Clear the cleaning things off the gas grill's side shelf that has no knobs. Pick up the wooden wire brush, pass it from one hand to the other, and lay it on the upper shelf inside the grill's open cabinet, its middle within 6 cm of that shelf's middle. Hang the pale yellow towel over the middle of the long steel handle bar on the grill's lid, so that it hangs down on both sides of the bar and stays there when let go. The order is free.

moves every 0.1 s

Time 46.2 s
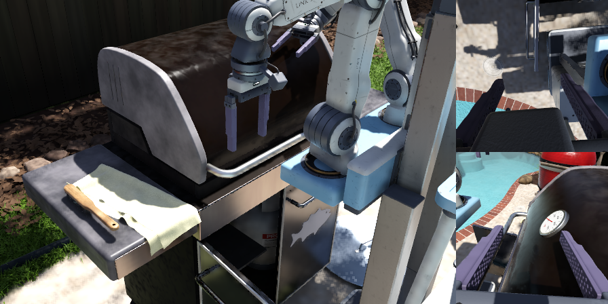C531 R545622601439529426423501564080e609562594 L508622459500600499574501568080e570550497

hold
R502498498501500501500 L493504502501501500500
R504496496502500502495 L483509506502503501494
R507493493504499503500 L468518511504505502500
R510491490506499504496 L455525516505506503491
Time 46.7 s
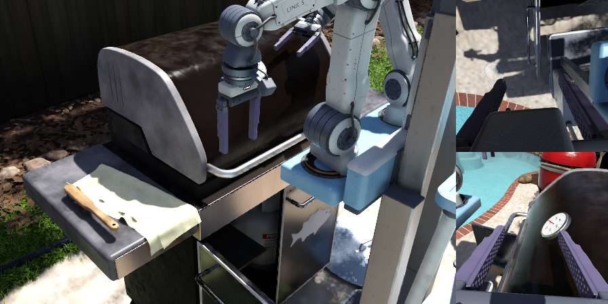C531 R546620600438529427423497564071e610560592 L501626462499600502576500565069e567549495

R512489487507498504500 L446530519506506503500
R514489485507499504497 L441533521506505504496
R515489485507499504500 L440533521506504504500
R516489484508499504496 L440534521506503505496
R516490483507499503500 L440533521506501505500
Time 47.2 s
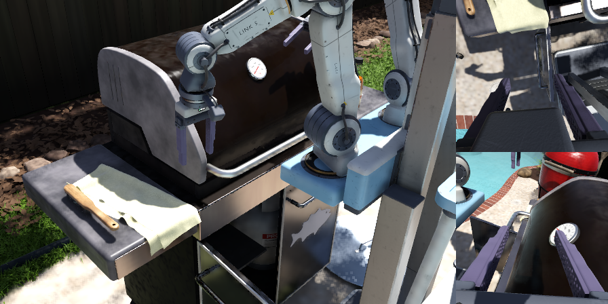C531 R552616594438533429423487562064e616555583 L480638470495599510580498560061e548550486

R516491482507500502497 L440534521506500505495
R517493482506501500500 L439533521506499505500
R517495482505502499496 L439533520506498505496
R516498483503503497500 L439533520506497506500
R514502485501504495500 L439534521505497506500
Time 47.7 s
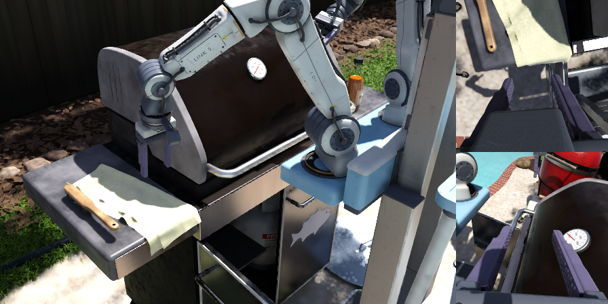C531 R559614586436539434424482563057e622551571 L452653480489597519579497561052e525557482

R512504487499505493500 L439534521505497506500
R510505489498505493500 L439533521505496506500
R508505492497505493500 L439533520506496506500
R506506493497505493497 L439533520506496506497
R506506494496505493500 L439533520506496507500
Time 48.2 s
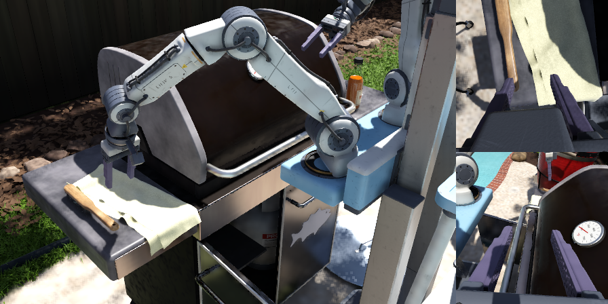C531 R563616582435543437428491569054e625550564 L427667489481595526576498565049e505571482

R505507494496505493500 L439533520506496507500
R505506495497505494500 L444529518505496507500
R504505496497504495500 L453525516504496506500
R503503497 L467517511503498505500
hold
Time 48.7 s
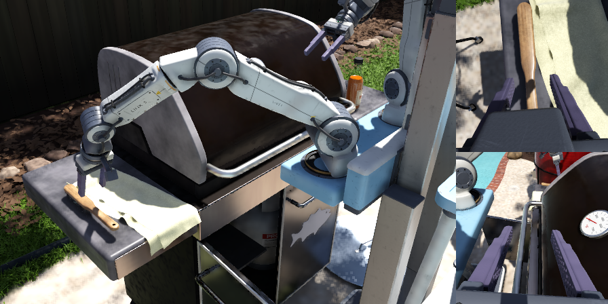C531 R564618580435545439432500573054e626549561 L408678496473591531573499568049e491587483

hold
L498500500
hold
hold
L498506502
L495513505
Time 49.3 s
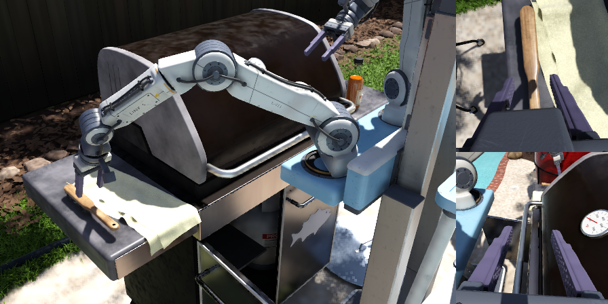C531 R564618580435545439432500573054e626549561 L407679497472591531573500568049e490589483

L491523509
L488529512
L486533513
L486533513
L488529511
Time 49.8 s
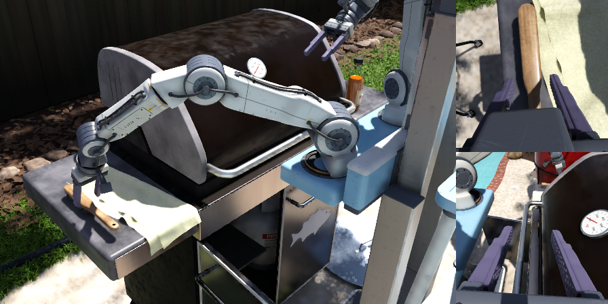C531 R564618580435545439432500573054e626549561 L403689501472591531574500568049e485599486

L491523510500500501500
L494516507
L496510504
hold
hold
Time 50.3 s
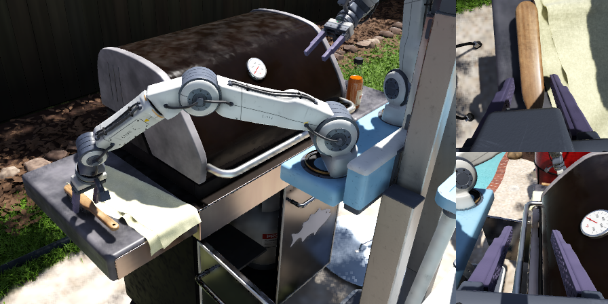C531 R564618580435545439432500573054e626549561 L399697504471591531574500568049e482605487

hold
L500500500500500500460
L500500500500500500460
L500500500500500500460
L500500500500500500490
L500500500500500500490
L500500500500500500490
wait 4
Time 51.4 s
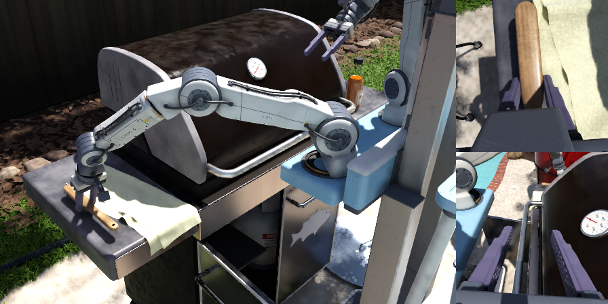C531 R564618580435545439432500573054e626549561 L399698504471591531574500568029e482605487

L501487499
L503472497
L507453493
L514442490
L522436492501501501500
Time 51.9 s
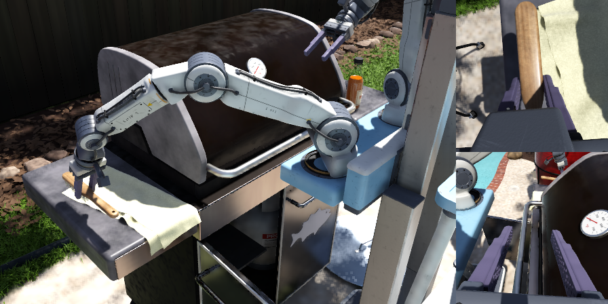C531 R564618580435545439432500573054e626549561 L402683502471590531573500568029e486596486

L527434496503503502500
L529434507507507504500
L529435515510509506500
L530435520511510507500
L531436520511510508500
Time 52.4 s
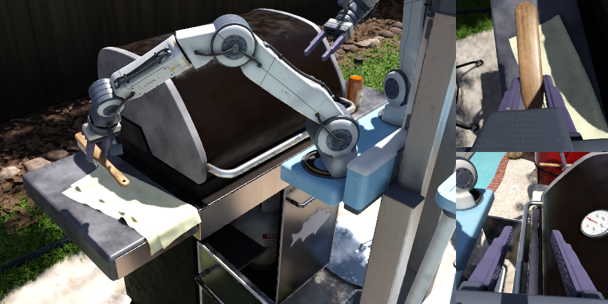C531 R564618580435545439432500573054e626549561 L414655506468584543580499560029e500575485

L533436519511510508500
L535437519511509508500
L537438520510509507500
L539440521510509506500
L542443522510509505500
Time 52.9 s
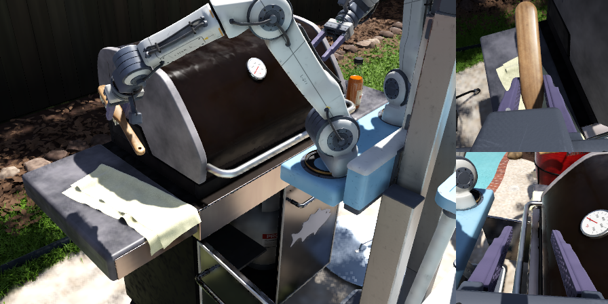C531 R564618580435545439432500573054e626549561 L429630513467573559587500549029e518561485

L545446523510509505500
L549451526509511504500
L553456528507512503500
L557463530505514502500
L561469531502516501500
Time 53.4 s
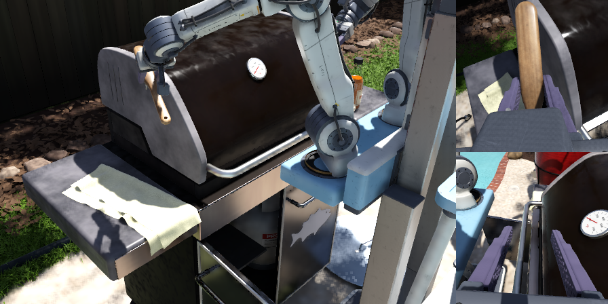C531 R564618580435545439432500573054e626549561 L451611524474564572594500535029e536552488

L563478532500518500500
L565486532497519500500
L567495532495519499500
L568501532493520499500
L568507531491521499500
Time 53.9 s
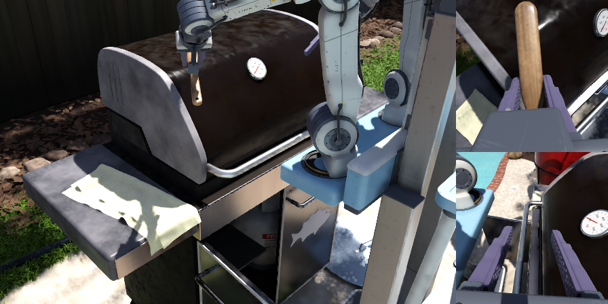C531 R564618580435545439432500573054e626549561 L479607537493569572600501509029e553549491

L568512530490522499500
L566516528489522500500
L565519526489522500500
L562521525489522501500
L559522523489522501500
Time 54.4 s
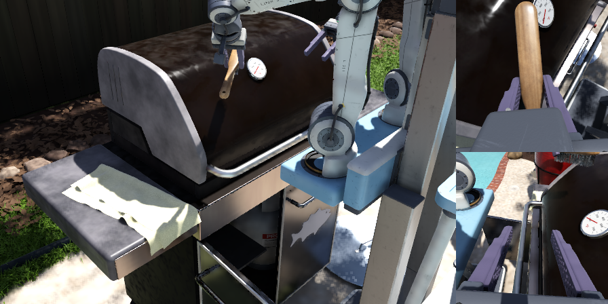C531 R564618580435545439432500573054e626549561 L506614548513579559597501477029e565549490

L556523522490523502500
L554523520491523503500
L552522519492523504500
L551522517492523504500
L549521517493523504500
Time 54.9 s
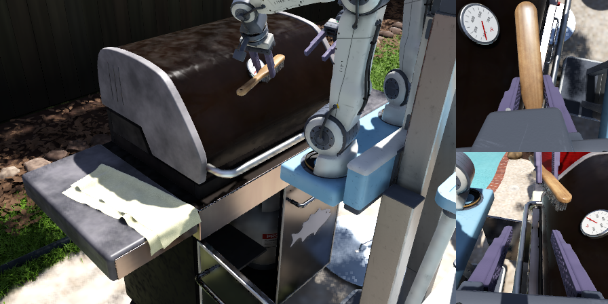C531 R564618580435545439432500573054e626549561 L528624556526587541584501446029e567549486

L547521516494522504500
L541518513495520503500
L533514509497516502500
L520508505498510501500
hold
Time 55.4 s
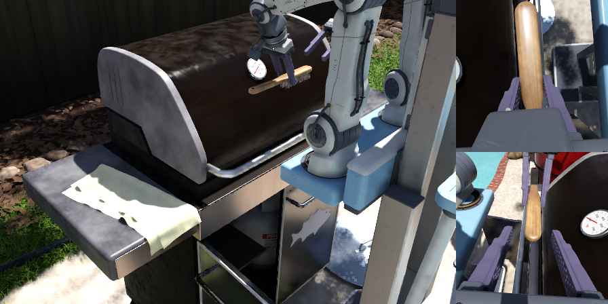C531 R564618580435545439432500573054e626549561 L543630561531591529569500428029e564549486

L503500501
hold
hold
hold
R495503495
R490507490500500500497
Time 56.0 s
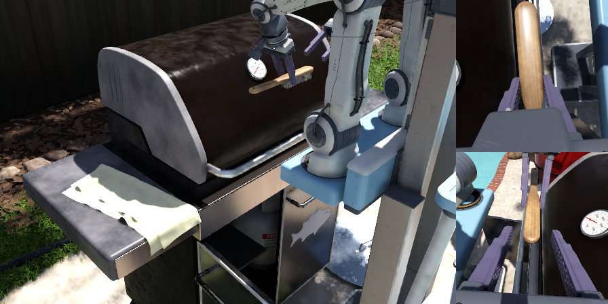C531 R564618580435545439432500573054e626549561 L543630561531591529569500427029e564549486

R483513483
R478516479500500499500
R475518476
R475518476
R478516479
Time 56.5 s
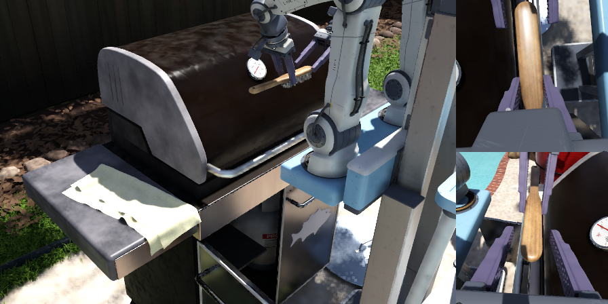C531 R555625572435546439431501573051e624549561 L543630561531591529569500427029e564549486

R483513483
R488508489
R493505493
hold
hold
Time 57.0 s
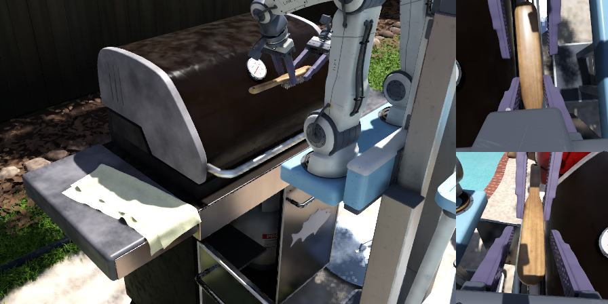C531 R550628567435546439432501573051e622549562 L543630561531591529569500427029e564549486

hold
R500500500500500500460
R500500500500500500460
R500500500500500500460
R500500500500500500490 L500500500
R500500500500500500490
R500499500500500500490
hold
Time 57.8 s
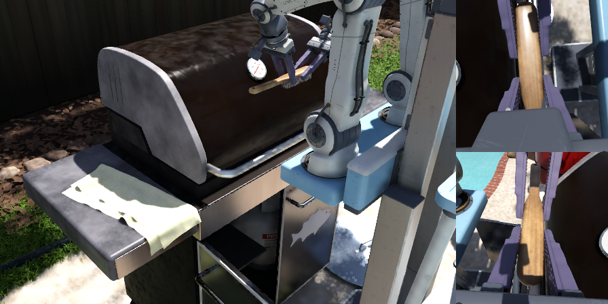C531 R550629567435546439432500573030e622549562 L543630561531591529569500427029e564549486

hold
hold
hold
L500500500500500500522
hold
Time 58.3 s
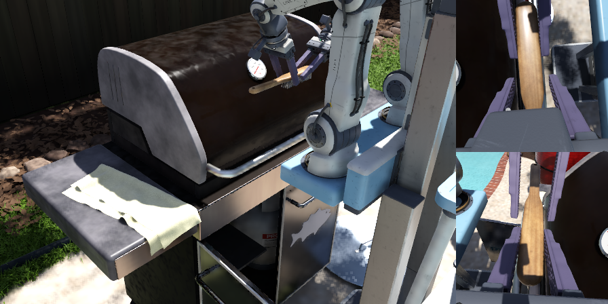C531 R550628567435546439432500573030e622549562 L543630561531591529569500427051e564549486

R500500500
hold
L498494498
L494482496
L487467492
L479453489501502500500
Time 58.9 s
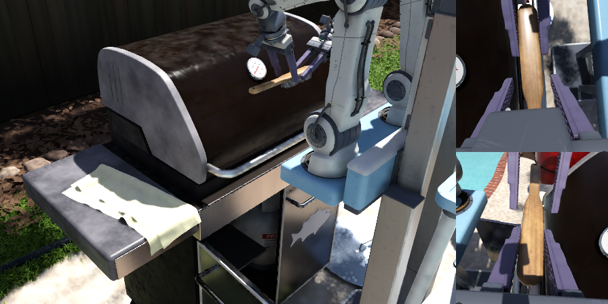C531 R550629567435546439432500573030e622549562 L542625560531591529568500427051e565549485

L470450483500499500503
L461457476497493501500
R500500497 L456470471495486502500
R500501493501500499500 L455480468493480502500
R499502487503500497500 L457485468493477502500
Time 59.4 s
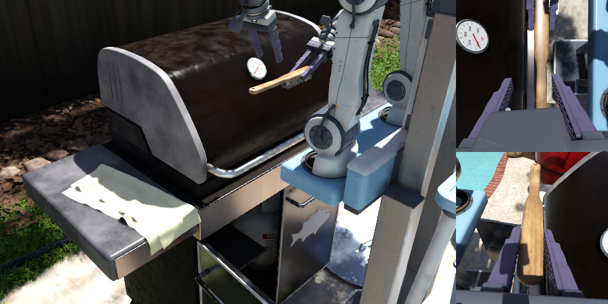C531 R550629566435546439432501573030e623549561 L526609550526592529577499436054e567549486

R499503482504500496500 L458487468493476502500
R498504478505500495500 L459487468494476503503
R498505476505500495500 L461487469495476503500
R498505476505500495500 L463487470496476503500
R499504476505500495500 L464487470496475502500
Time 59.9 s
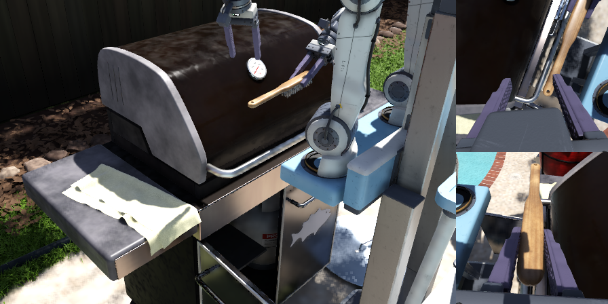C531 R549631557439555443432500573030e628549554 L509603538513595529594498466057e567549488

R499504476505500495500 L465487470497475502500
R498504476505500495500 L467487470498475502500
R498504476505500495500 L468487471499475502500
R498504476505500495500 L468487471499476501500
R499504476505500495500 L468487471500476501503
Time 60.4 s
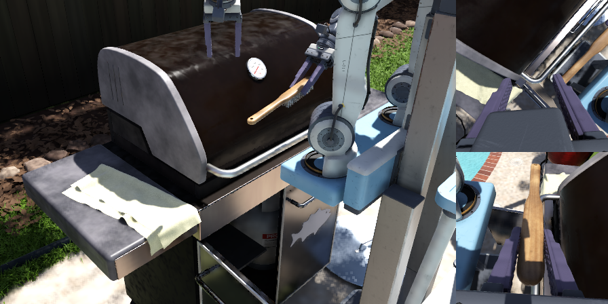C531 R548633548443563447432500573030e634549550 L496598527501596529600499498057e565549490

R499505476505500495500 L468487471500476502500
R499505476505500495500 L469486471501475502500
R498504476505500495500 L469486470501475502500
R498504476505500495500 L469486469502475502500
R498504476505500495500 L469486469502476503500
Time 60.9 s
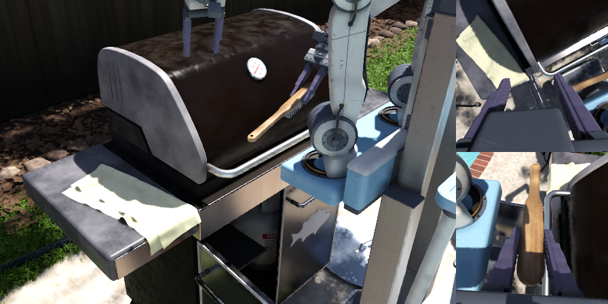C531 R547635537449572453432500573030e639550551 L481592513488595528593501537060e560549491

R499504476505500495500 L469486469503476503500
R498503476505500495500 L468485469504476503500
R499504476505500494500 L468485468504476503500
R498504476505500494500 L467484467505476504500
R498504478505500495500 L470485469505478504500
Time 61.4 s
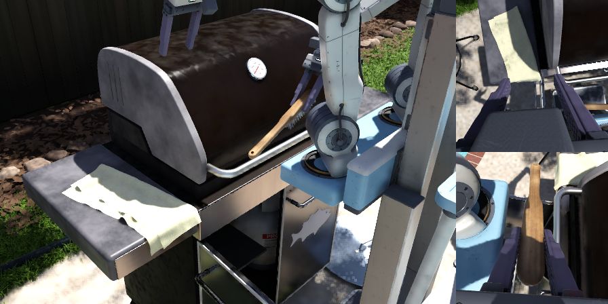C531 R546637527456579459432500573030e638549554 L467585500474593527575501567060e553549490

R499503481504500496500 L474487473504481504500
R499501486 L482491480503487502500
R500500492501500499500 L490495489
L496498495501497501500
hold
